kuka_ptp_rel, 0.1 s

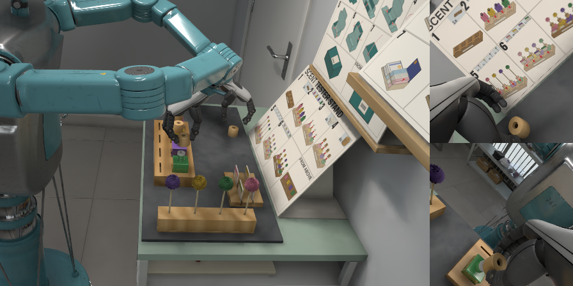R joints 107 16 -96 68 123 -108 -127, 485 -108 142, 12 1 -99, -99 -5 -12, 24, tips 15 26 124, 23 66 125, 7 65 125. L joints 113 19 -125 72 77 -44 65, 675 141 70, 0 0 -100, -100 0 0, 51, tips 15 -14 124, 24 -80 125, 7 -80 125. Torso joints 270. Base. Camera 375 -1062 715, 17 84 -52, 98 -12 13

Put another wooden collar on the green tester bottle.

R: PTP_REL {A1 -0.14, A2 0.12, A3 -0.69, A4 1.39, A5 -0.78, A6 0.41, A7 -2.20}
R: GRIP(9.9)
L: PTP_REL {A1 -0.17, A2 -0.02, A3 -0.09, A4 0.03, A5 -0.19, A6 0.13, A7 0.21}
L: GRIP(50.8)
SET_torso({t1 1.6})
